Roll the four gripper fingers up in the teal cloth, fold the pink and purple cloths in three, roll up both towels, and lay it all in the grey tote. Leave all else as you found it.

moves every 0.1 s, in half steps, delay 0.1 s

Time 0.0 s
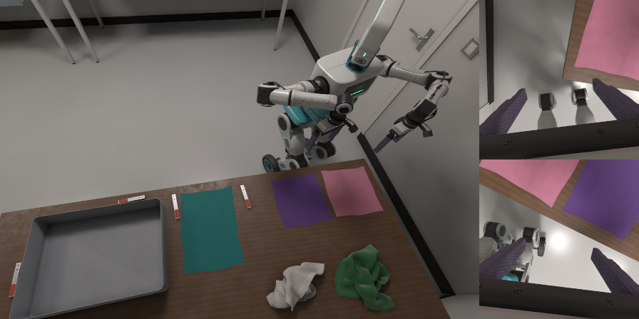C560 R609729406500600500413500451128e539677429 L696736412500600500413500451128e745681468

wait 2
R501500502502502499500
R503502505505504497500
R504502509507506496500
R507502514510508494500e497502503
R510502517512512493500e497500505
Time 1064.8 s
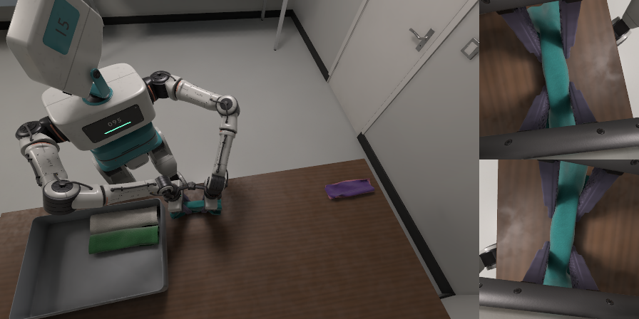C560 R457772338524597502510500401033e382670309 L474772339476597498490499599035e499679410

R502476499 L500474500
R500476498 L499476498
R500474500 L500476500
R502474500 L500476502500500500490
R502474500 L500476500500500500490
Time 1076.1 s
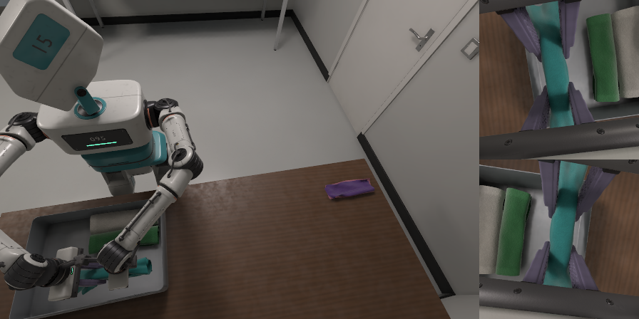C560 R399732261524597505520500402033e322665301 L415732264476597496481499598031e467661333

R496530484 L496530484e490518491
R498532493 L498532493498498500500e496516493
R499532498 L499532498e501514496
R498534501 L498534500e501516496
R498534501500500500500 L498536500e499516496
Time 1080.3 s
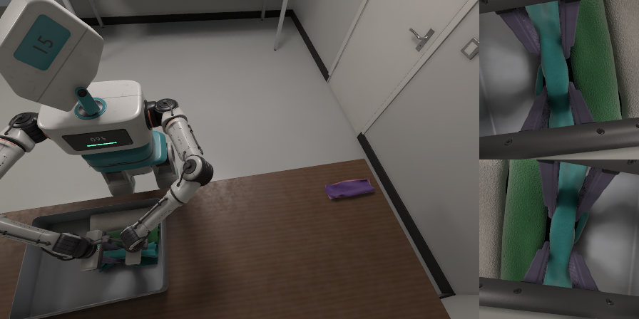C560 R393770284524597503513500401033e310676301 L409770286476597496486500599031e476672334

R500502500
hold
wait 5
R500502500500500500510 L500502498500500500510
R500502498500500500505 L501502496500500500507
R500502498
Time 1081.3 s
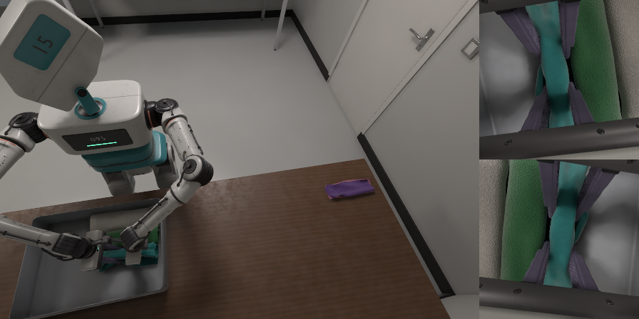C560 R393770283524597503513500401033e310677301 L409770286476597496486500599031e476673334

R501502496500500500509 L501502496500500500504
hold
R501502496500500500513 L499500498500500500508
R501500496 L499500496
R501498496500500500513 L501500496500500500505
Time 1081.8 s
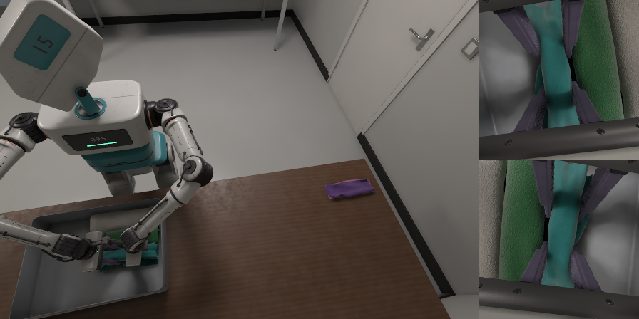C560 R393770283524597503513500401044e310677301 L409770285476597496486500599046e475673334

R501500496 L501500496
R501500496500500500506 L501500496500500500506
R501500496 L501500496
R501500494500500500505 L501500496500500500505
L501500496e495496497
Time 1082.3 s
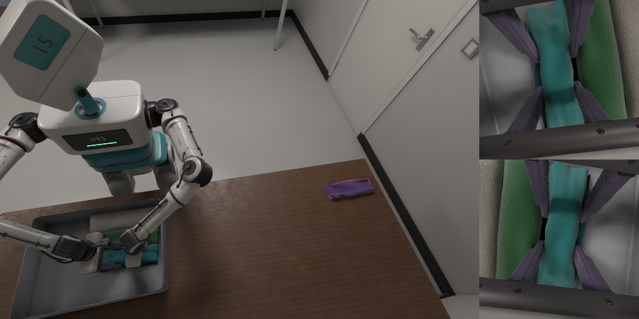C560 R393770282524597503513500401062e310677301 L410770284476597496486500599062e475674334

R501500496500500500506 L501500494500500500506
R501500494 L501500494
R501500494500500500505 L501500496500500500505
R501498496 L501498496
R501498496500500500505 L501498496500500500505
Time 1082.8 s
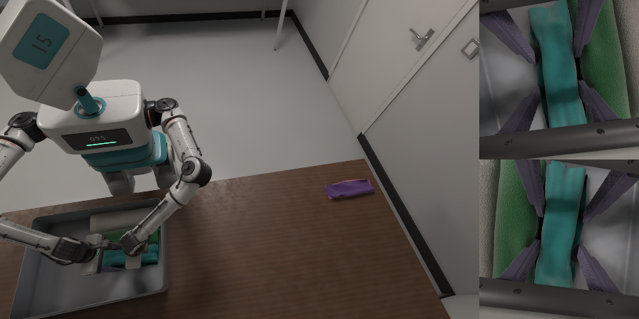C560 R393770280524597503513500401073e311677301 L410770282476597497486500599073e474673333

R501496496 L501496496
R501494496500500500506 L501496496500500500506
R501494496 L501494496
R501494496 L501494496
hold
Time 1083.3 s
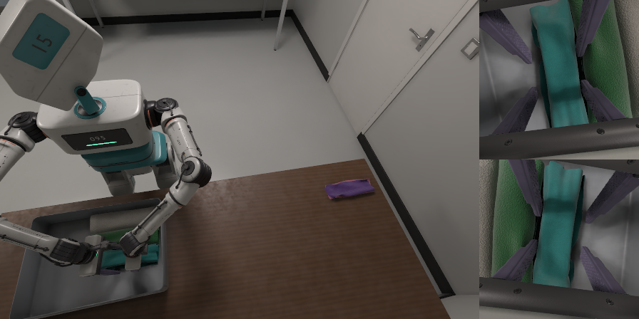C560 R394769279524597503513500401084e311677301 L410769281476597497486500599084e474673333

hold
hold
hold
hold
hold
hold
